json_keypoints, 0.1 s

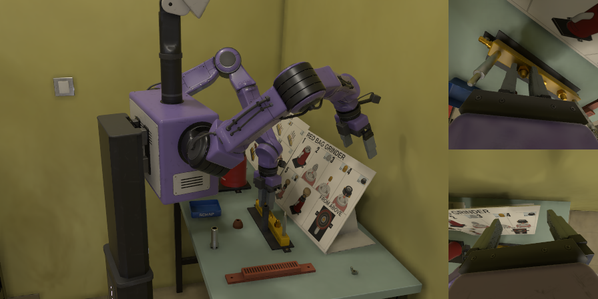R 567 -230 333, 44 1 -90, 3 -100 0, 94. L 395 12 55, 0 0 -100, 24 -97 0, 27. Base. Camera -346 -1210 814, 40 84 -36, 91 -42 1
{"right": {"points": [514.7, -231.6, 441.3, 565.6, -173.1, 333.4, 569.1, -287.0, 333.5]}, "left": {"points": [394.2, 12.1, 175.1, 400.2, -10.7, 55.1, 388.9, 35.2, 55.1]}, "base": [0.0, 0.0, 0.000]}

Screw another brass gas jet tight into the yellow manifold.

{"right": {"points": [514.7, -231.4, 441.2, 565.6, -172.9, 333.4, 569.2, -286.8, 333.5]}, "left": {"points": [394.6, 11.8, 175.6, 411.9, -4.1, 55.5, 377.5, 28.3, 55.6]}}
